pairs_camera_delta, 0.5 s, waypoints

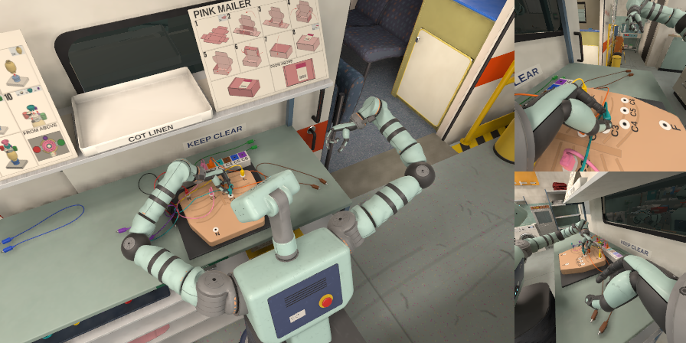R 284 -85 1241, -27 96 3, -93 -27 25, 16, tips 13 19 104, 13 59 105, 5 37 62. L -106 66 1268, 60 75 27, -53 63 -58, 3, tips 11 -27 105, 14 -47 106, 6 -38 53. Base. Camera 1096, -2 -65 -76

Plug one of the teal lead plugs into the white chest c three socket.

R: position x=+0 y=+0 z=+0 grip=+1 thumb thumb_x=+0 thumb_y=+0 thumb_z=+0 index index_x=+0 index_y=+1 index_z=+0 middle middle_x=+0 middle_y=+0 middle_z=+0 | L: position x=-1 y=+6 z=+8 grip=-3 thumb thumb_x=+4 thumb_y=-23 thumb_z=-9 index index_x=+4 index_y=+24 index_z=-11 middle middle_x=+0 middle_y=+0 middle_z=+0 | base forward=+0 left=+0 turn_left=+0.0
